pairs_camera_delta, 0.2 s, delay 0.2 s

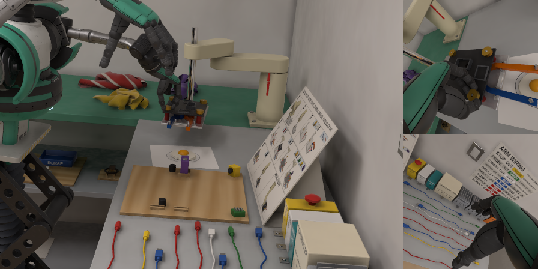R -114 -125 1195, -7 95 31, 100 9 -4, 96, tips 15 -12 123, 21 106 124, 4 106 125, -13 107 122, -28 104 102. L -109 -92 2150, -9 94 31, -79 12 -61, 16, tips 16 -32 124, 23 -63 125, 5 -62 124, -10 -41 58, -21 -40 52. Base. Camera 713, 8 -95 -31

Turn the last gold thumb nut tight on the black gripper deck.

R: position x=+1 y=+0 z=+0 thumb thumb_x=+0 thumb_y=+0 thumb_z=+0 index index_x=+0 index_y=+0 index_z=+0 middle middle_x=+0 middle_y=+0 middle_z=+0 ring ring_x=+0 ring_y=+0 ring_z=+0 | L: position x=+2 y=-1 z=+1 rotation rx=-3.1 ry=+33.4 rz=+10.5 grip=-14 thumb thumb_x=-1 thumb_y=-8 thumb_z=-2 index index_x=-1 index_y=+3 index_z=-1 middle middle_x=+1 middle_y=+3 middle_z=-1 ring ring_x=-1 ring_y=-1 ring_z=-2 little little_x=+0 little_y=-1 little_z=-1 | base forward=+0 left=+0 turn_left=+0.0
